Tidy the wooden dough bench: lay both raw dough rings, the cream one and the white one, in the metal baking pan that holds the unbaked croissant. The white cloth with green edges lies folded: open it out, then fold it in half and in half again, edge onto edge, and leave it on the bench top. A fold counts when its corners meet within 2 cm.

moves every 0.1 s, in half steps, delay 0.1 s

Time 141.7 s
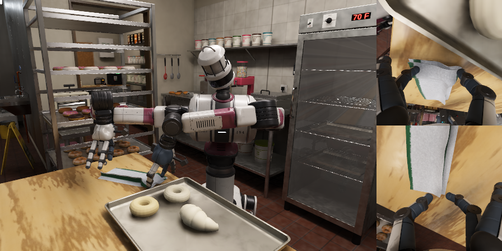C515 R419593479500600500494500400023t500479645i523602629m500520647r477602629e395564549 L468606465471595513457499410083t500550645i523401633m500449647r477405635e565544460

R538508504500428500500t500506500m500495500 L534460502t500494500
R544512501500422500500t500506500m500495500 L549460502500502500500t500498500m500505500
R547514502502422499500t500506500m500495500 L562462504501504502500m500503500
R549516502503424500500t500506500m500494500 L571468502501508502500m500502500
R551520500501424502500t500506500m500494500 L574474499503510500500t500496500
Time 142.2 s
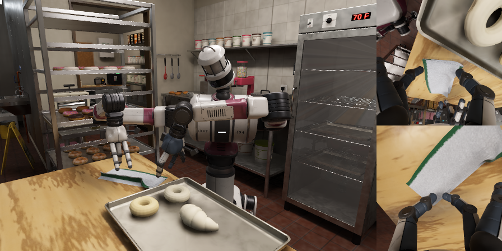C515 R429596480500600500552500415009t500487645i523602629m500513647r477602629e396564547 L479597465470595513456498410066t500544645i523397629m500460647r477399630e576538457

R548520500500430500500t500506500m500494500 L570480497503514500500t500495500i500501501m500507499r500499499
R541516501500442500500m500494500e501510480 L561486497503514500500t500486498i500505504m500521496r500502501
R530510501500458500500t500504498m500494497r500499500 L546494497503512500500t500498500i500500501m500503500r500499499
R517508501502472499500t500512494i500496504m500482491r500496504 L530498498502508499500i500499499m500494501r500497497
R508504501t500507497i500494505m500490495r500494505 L513498499502504499500r500497498
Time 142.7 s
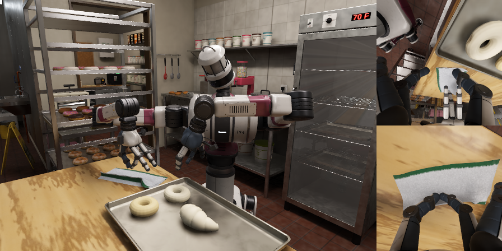C515 R441600480499600500590501457000t500492645i523602629m500507647r477602629e396565541 L495592465470594517446499416044t500536644i523400631m500474645r477402633e592537454

Rt500504499i500494505m500494498r500494505 Lr500496496
R500500500500500500500i500494505m500495498r500494505
Ri500494504r500499500 Lr500498498
Rt500503498i500496503
R500502500i500499500r500503498
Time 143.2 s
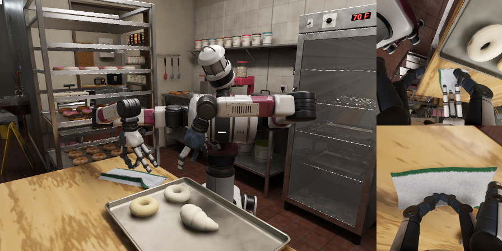C515 R442600480499600501593501462000t500493645i523593637m500507647r477592638e396565540 L497592465471594519445500416059t500539645i523398629m500463647r477398629e594537454

R500506500i500498501m500495498
R500514500
R500520500
R500524500
R500526500
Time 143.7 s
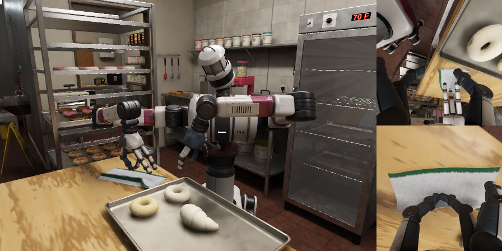C515 R442603480499600501593501462000t500493645i523591638m500507647r477594636e396566541 L497592465471594519445500416059t500539645i523398629m500463647r477397629e593537454

R500522500
R500516500t500503499
R500510500m500496498
hold
Rt500502498r500501499
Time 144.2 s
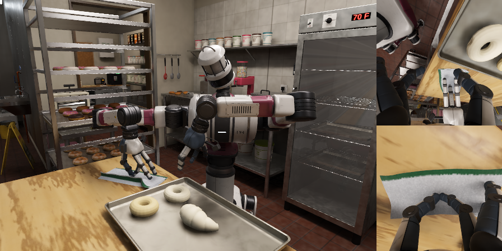C515 R442608480499600501593501462000t500493645i523591638m500507647r477595636e396566542 L497592465471594519445500416059t500539645i523398629m500463647r477397629e593537454

hold
hold
hold
R500502500t500503499
R500504500t500511495i500501500m500484492
R500506500t500520490i500498501m500472483r500502498
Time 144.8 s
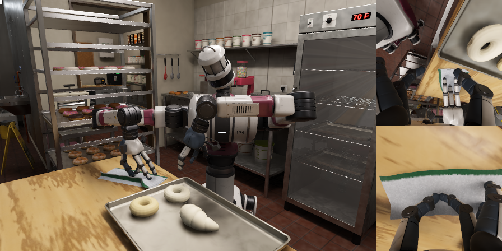C515 R442608480499600501593501462000t500493644i523591638m500506646r477593637e396566542 L497592465471594519445500416059t500539645i523398629m500463647r477397629e593537454

Rt500523487i500495503m500467478r500499500
R500504500m500467478r500499501
R500504500i500493504r500499500
Ri500493504
Rt500522488i500494503m500466478
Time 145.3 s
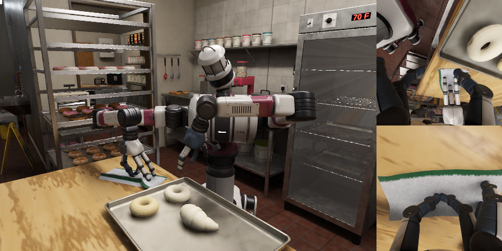C515 R442609480499600501593501462000t500495644i523585642m500506646r477588641e396566542 L497592465471594519445500416059t500539645i523398629m500463647r477397629e593537454

R502504499500496500500i500495502r500502499
R504504499500492500500
R507502499500484500500t500522487i500498501
R511502498500476500500i500499501
R513504497500470500500
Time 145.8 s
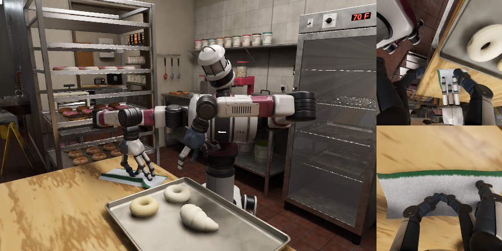C515 R443609480499600500595501470000t500494644i523579645m500505646r477588641e396567542 L497592465471594519445500416059t500539645i523398629m500463647r477397629e593537454

R516504497500466500500
R517504495500466500500i500499500
R517504495500466500500
R516504497500464500500
R516504497500464500500
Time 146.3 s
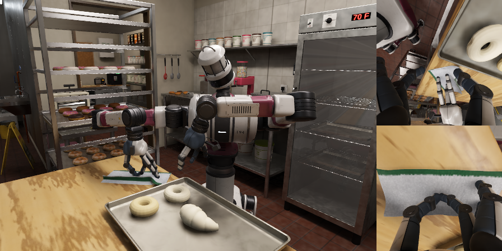C515 R447609479499600500600501499000t500494644i523578645m500505646r477589640e396567539 L497592465471594519445500416059t500539645i523398629m500463647r477397629e593537454

R517504495500464500500
R517504495500464500500
R517504495500466500500
R517504498500466500500
R517504498500464500500
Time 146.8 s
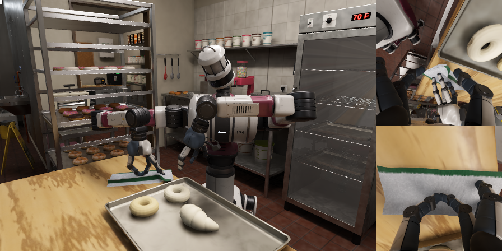C515 R451609478499600499595501530000t500494644i523578645m500505646r477589640e397567535 L497592465471594519445500416059t500539645i523398629m500463647r477397629e593537454

R516504497500464500500
R517504495500464500500
R517504495500466500500
R517504495500466500500
R516504497500464500500
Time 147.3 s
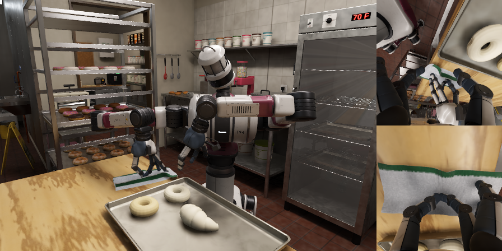C515 R455609477499600499581501558000t500494644i523578645m500505646r477589640e398567531 L497592465471594519445500416059t500539645i523398629m500463647r477397629e593537454

R516504497500464500500
R516504497500466500500
R516504497500468500500
R514504498500472500500
R511504498500480500500
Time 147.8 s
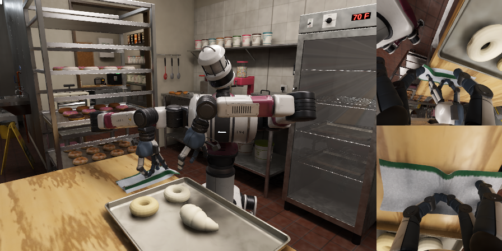C515 R459609476499600499559501581000t500494644i523578645m500505646r477589640e399567527 L497592465471594519445500416059t500539645i523398629m500463647r477397629e593537454

R507504499500486500500
hold
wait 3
R502502499
R502500499
R500494500 L497502500
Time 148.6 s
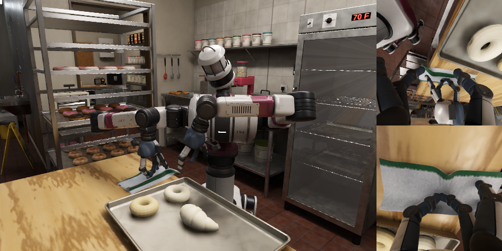C515 R460609476499600499554501584000t500495644i523578645m500505646r477589640e399566526 L497592465471594519445500416059t500539645i523398629m500463647r477397629e593537454

R500484500 L489502502500502500500
R498478501t500521488m500467478 L479506503500504500500
R495476507499502498500t500509494i500506497m500480487r500504497 L464510505500506503500
R492476512499506498500t500485501i500514492m500509499r500508494 L453512507500506503500
R488480516497508497500t500467501i500519489m500529501 L444514509500508503500
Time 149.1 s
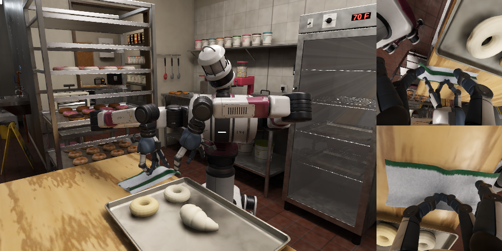C515 R459605477500600498554501584000t500495644i523579644m500506646r477589640e399565526 L493593465471594519443499418059t500539645i523398629m500463647r477397629e589538454

R486484518496510495500i500515491m500531501r500513489 L441516509500510503500
R483488520496512495500t500475500i500511492m500526501 L441516509500510503500
R484490522499512496500i500507494r500509492 L441514509500508503500
R486492520499510496500t500494500m500505500r500507494 L446512508500506503500
R488494516497510497500t500498500r500504496 L454512506500506503500
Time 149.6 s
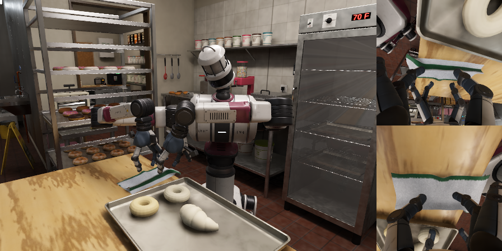C515 R455600482503600496563502578058t500461645i523600632m500537647r477599633e397563537 L476597468471593522436498423059t500539645i523398629m500463647r477397629e571543457

R491494511r500504496 L469510504500506503500
R495496507499504498500r500501499 L481506503
R498498504 L490502501
hold
hold
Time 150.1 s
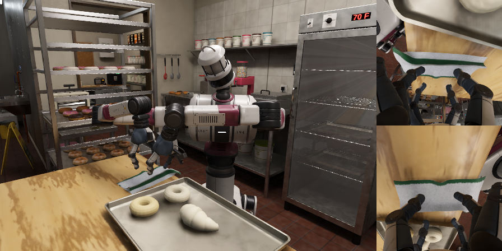C515 R454599485504600494566502575060t500461645i523601630m500538647r477603629e396563541 L470599469471593523433498426059t500539645i523398629m500463647r477397629e566545459

hold
R500506500 L500504500
R498510501 L499510498
R498518501 L496520498
R499526498 L493526495
R499528498 L493530495
